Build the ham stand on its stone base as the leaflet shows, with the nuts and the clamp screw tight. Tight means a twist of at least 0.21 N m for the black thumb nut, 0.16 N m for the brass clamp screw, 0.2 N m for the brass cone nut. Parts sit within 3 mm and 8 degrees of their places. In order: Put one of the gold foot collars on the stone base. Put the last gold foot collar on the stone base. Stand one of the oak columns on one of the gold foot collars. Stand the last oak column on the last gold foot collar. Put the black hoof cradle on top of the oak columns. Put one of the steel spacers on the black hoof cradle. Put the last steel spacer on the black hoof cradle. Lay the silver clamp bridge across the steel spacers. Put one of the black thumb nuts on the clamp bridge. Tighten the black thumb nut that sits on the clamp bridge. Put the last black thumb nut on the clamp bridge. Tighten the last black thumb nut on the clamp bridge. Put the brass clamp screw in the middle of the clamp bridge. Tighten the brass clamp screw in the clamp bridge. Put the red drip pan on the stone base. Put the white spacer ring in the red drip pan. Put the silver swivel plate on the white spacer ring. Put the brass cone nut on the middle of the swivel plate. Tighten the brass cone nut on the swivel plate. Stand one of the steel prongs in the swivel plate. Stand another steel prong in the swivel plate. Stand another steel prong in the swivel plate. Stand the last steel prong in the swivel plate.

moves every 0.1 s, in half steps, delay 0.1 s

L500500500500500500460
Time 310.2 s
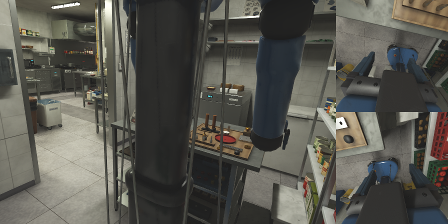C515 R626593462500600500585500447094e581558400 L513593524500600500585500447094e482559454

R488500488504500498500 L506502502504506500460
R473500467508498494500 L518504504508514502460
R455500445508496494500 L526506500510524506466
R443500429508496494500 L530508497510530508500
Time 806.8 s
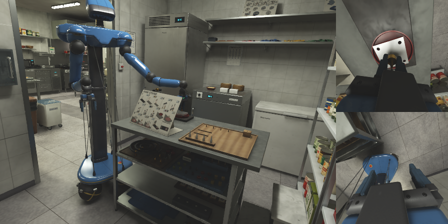C515 R345607629509599489428499431094e290566696 L537610678500600500587500549025e463541708

L498508502
L500506502
L500510500
L500512500
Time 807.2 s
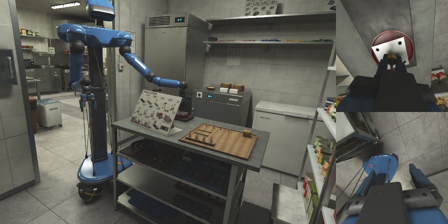C515 R345607629509599489428499431094e290566696 L537612678500600500587500549025e464541708

hold
hold
L498504502500544500500
L498504502500592500500
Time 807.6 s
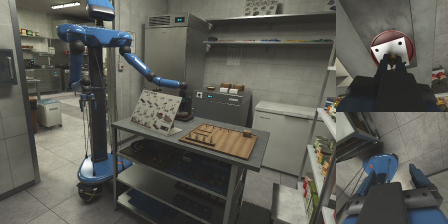C515 R345607629510599489428499431094e290566696 L537613678500600500587500549025e464540707

L498502502500608500500
L498502500500610500500
L498502500500610500500
L498502502500610498500
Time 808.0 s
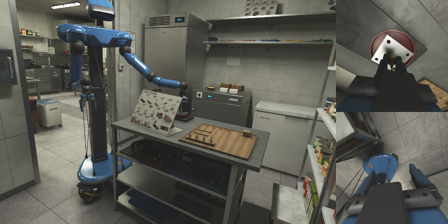C515 R345607629509599489428499431094e290566696 L537613678500600500597500477025e464540707

L498502502500610498500
L498502502500610500500
L498502502500610500500
L498502502500610500500
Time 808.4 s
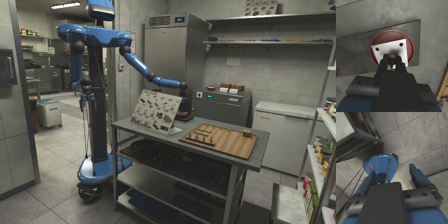C515 R345607629509599489428499431094e290566696 L537613678500600500549500413025e464541707

L498502500500610500500
L498502502500608500500
L498502502500608500500
L498502502500610498500
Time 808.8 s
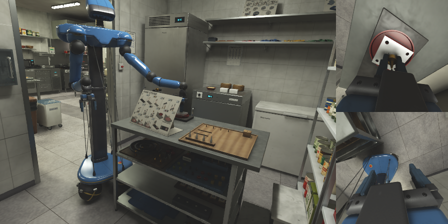C515 R345607629509599489428499431094e290566696 L537613678500600500468500405025e464540707

L498502502500610498500
L498502502502610500500
L498502502502608500500
L498502502502608500500
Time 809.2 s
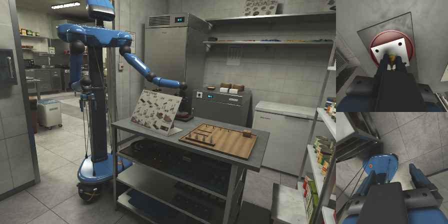C515 R345607629509599489428499431094e290566696 L537613678500600499408500460025e464541707

L498502502502610498500
L498502502500610498500
L498502502500608500500
L498502502500608500500
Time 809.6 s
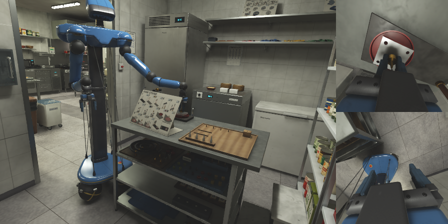C515 R345607629509599489428499431094e290566696 L537613678500600500409500540025e464541707

L498502502500610498500
L498502502500610498500
L498502502500608500500
L498500502500602500500
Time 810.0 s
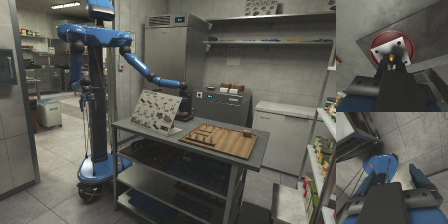C515 R345607629509599489428499431094e290566696 L537613678500600500468500595025e464541707

L498500502500564500500
hold
hold
hold
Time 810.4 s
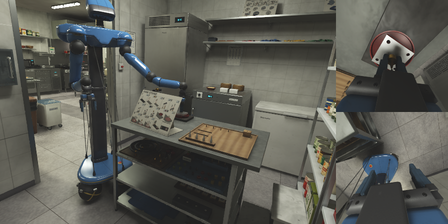C515 R345607629509599489428499431094e290566696 L537613678500600500516500599025e464541707

L498502502500500500510
L498502502500500500509
hold
hold
hold
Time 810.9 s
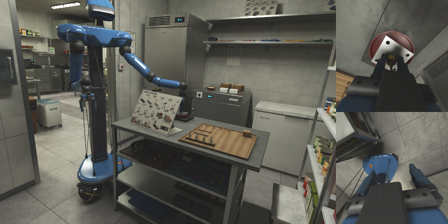C515 R345607629509599489428499431094e290566696 L537614678500600500516500599034e464541708

hold
L500498498500474500500
L500498498500430500500
L500498500500402500500
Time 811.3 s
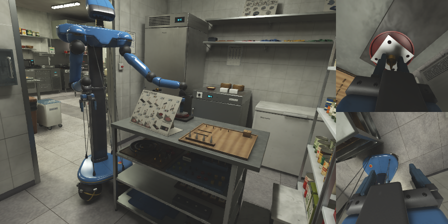C515 R345607629509599489428499431094e290566696 L537613678500600500501500600034e464541708

L500498502500392500500
L500500500500390500500
L500500500500390500500
L500498500500390500500
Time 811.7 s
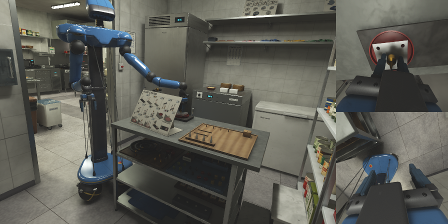C515 R345607629509599489428499431094e290566696 L537614678500600500428500569034e464541707

L500498500500390500500
L500500500500392500500
L500500500498392500500
L500500500498390500500
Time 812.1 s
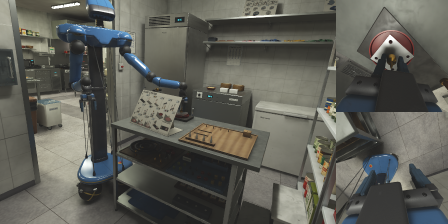C515 R345607629509599489428499431094e290566696 L537613678500600500400500493034e464541707

L500500502500390502500
L500498500500390502500
L500498500500390500500
L500498500500392500500
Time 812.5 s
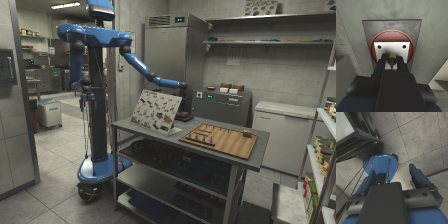C515 R345607629509599489428499431094e290566696 L537613678500600500439500421034e464540707

L498498500500392500500
L498498500500390500500
L500500500500390500500
L500500500500390500500
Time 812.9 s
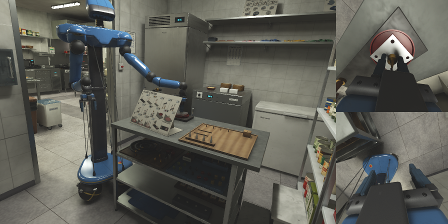C515 R345607629509599489428499431094e290566696 L537613678500600500518500402034e464541707

L500500500500392500500
L500500500498392500500
L500498500498390500500
L500498500500390500500
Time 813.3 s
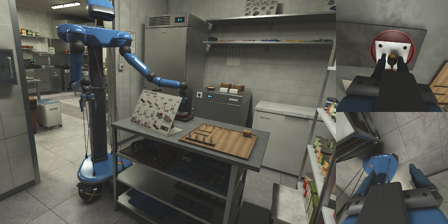C515 R345607629509599489428499431094e290566696 L537613678500600500585500447034e464541707

L500500500500390500500
L500500500500392500500
L500500500500392500500
L500498500500390500500
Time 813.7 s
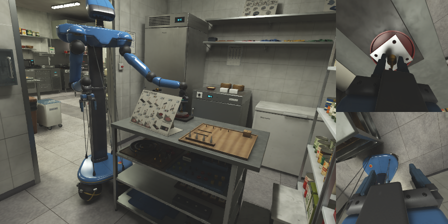C515 R345607629509599489428499431094e290566696 L537613678500600500596500527034e464541707

L498498500500390500500
L498500500500416500500
L500500500500460500500
hold
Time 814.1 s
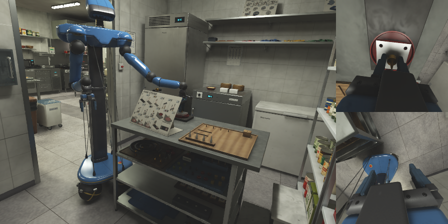C515 R345607629509599489428499431094e290566696 L537613678500600500557500582034e464541707

hold
hold
L500500500500500500466
hold
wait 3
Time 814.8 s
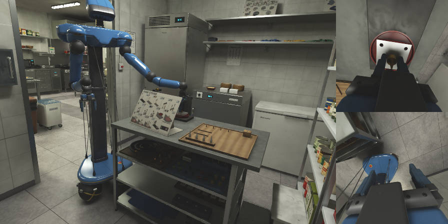C515 R345607629509599489428499431094e290566696 L537613678500600500556500583033e464541707

hold
L500498500500526500500
L500498500500570500500
L500498500500598500500
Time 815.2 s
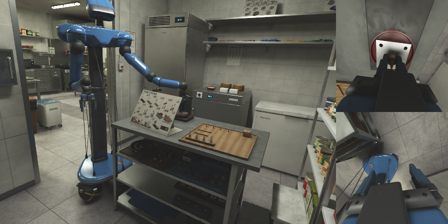C515 R345607629509599489428499431094e290566696 L537613678500600500562500578025e464541707

L498498500500608500500
L498498500500610500500
L498498500500610500500
L498498500500608500500
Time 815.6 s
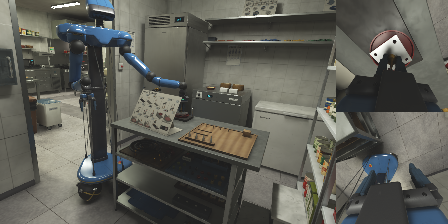C515 R345607629509599489428499431094e290566696 L537613678500600500599500511025e464541707

L498498500500608500500
L498498500500610500500
L498500500500610500500
L498500500500610500500
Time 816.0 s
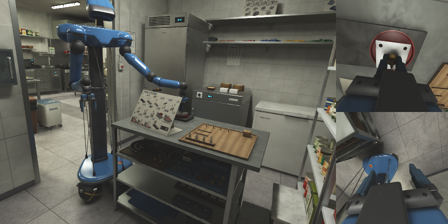C515 R345607629509599489428499431094e290566696 L537613678500600500575500434025e464540707

L498500500500610500500
L498500500500610500500
L498500500500610500500
L498500502500610500500
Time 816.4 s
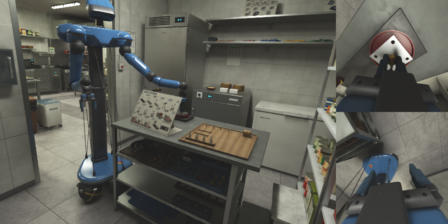C515 R345607629509599489428499431094e290566696 L537613678500600500501500400025e464540707

L498500502500610500500
L498500502500610500500
L498500502500608500500
L498500502500608500500
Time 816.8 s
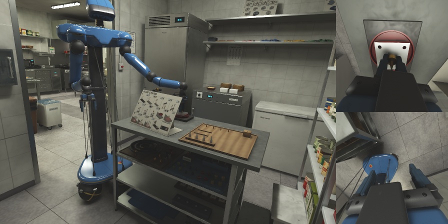C515 R345607629509599489428499431094e290566696 L537613678500600500426500433025e464540707

L498500502500610500500
L498500502500610500500
L498500502500610500500
L498500502500610500500
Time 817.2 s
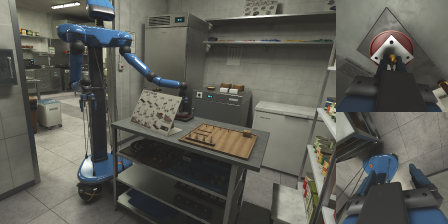C515 R345607629509599489428499431094e290566696 L537613678500600500400500509025e464540707

L498500502500610500500
L498500502500608500500
L498500502500608500500
L500500502500610500500
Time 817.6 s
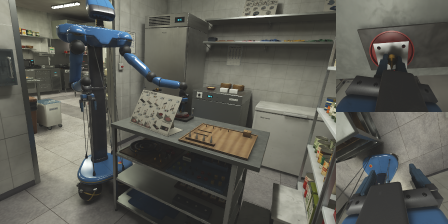C515 R345607629509599489428499431094e290566696 L537613678500600500440500580025e464540707

L500500502500610500500
L500500502500584500500
L500500502500540500500
hold
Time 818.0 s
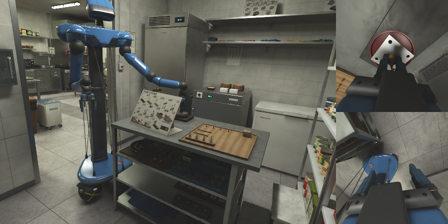C515 R345607629509599489428499431094e290566696 L537614678500600500511500599025e464540707

hold
L500500500500500500510
L500500500500500500509
hold
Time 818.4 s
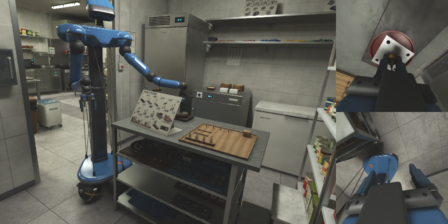C515 R345607629509599489428499431094e290566696 L537614678500600500516500599025e464540707

hold
L500498500500492500500
L500498500500454500500
L498498500500412500500
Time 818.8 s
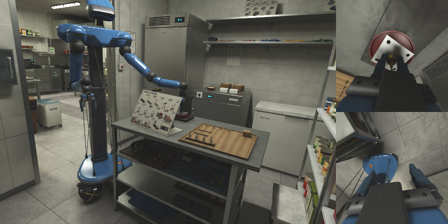C515 R345607629509599489428499431094e290566696 L537614678500600500509500600034e464540707

L500498500500394500500
L500500500500392500500
L500500500500392500500
L500500500500390500500
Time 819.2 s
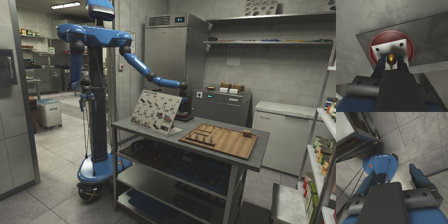C515 R345607629509599489428499431094e290566696 L537614678500600500435500576034e464540707

L500500500500390500500
L500498500500390500500
L500498500500390500500
L498500500500392500500
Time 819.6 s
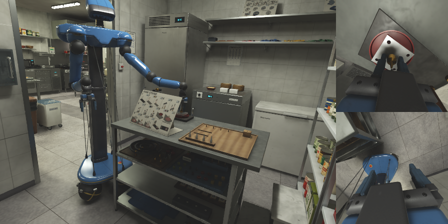C515 R345607629509599489428499431094e290566696 L537613678500600500400500503034e464540707

L498500500500392500500
L500500502500390500500
L500500502500390500500
L500498500498392500500
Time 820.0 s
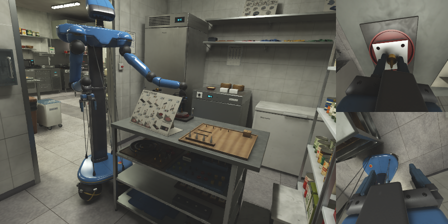C515 R345607629509599489428499431094e290566696 L537614678500600500431500428034e464541707

L500498500498392500500
L500500500500390500500
L500500500500390500500
L500500500500390500500
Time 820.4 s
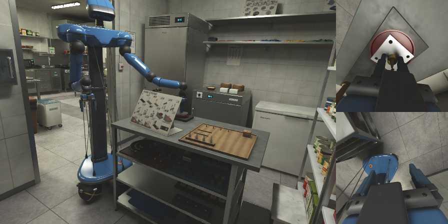C515 R345607629509599489428499431094e290566696 L537613678500600500507500400034e464541707

L500500500500390500500
L500498500498392500500
L500498500498390500500
L498500500500390500500
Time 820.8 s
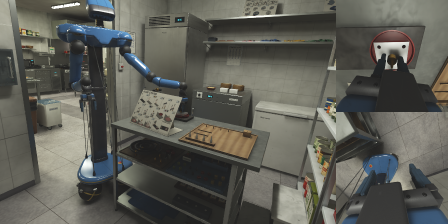C515 R345607629509599489428499431094e290566696 L537613678500600500579500438034e464541707

L498500500500392500500
L500500500500392500500
L500500500500390500500
L500498500500390500500
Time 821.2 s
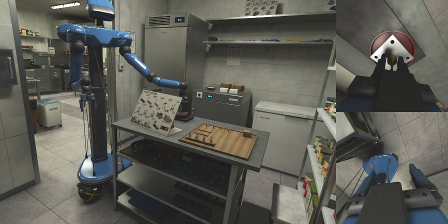C515 R345607629509599489428499431094e290566696 L537614678500600500599500517034e464541707

L500500500498390500500
L500500500498398500500
L500500502500438500500
L500498500500478500500
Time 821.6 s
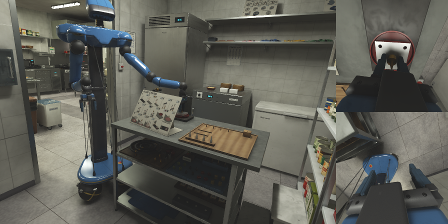C515 R345607629509599489428499431094e290566696 L537614678500600500559500581034e464541707

hold
hold
L500500500500502500466
hold
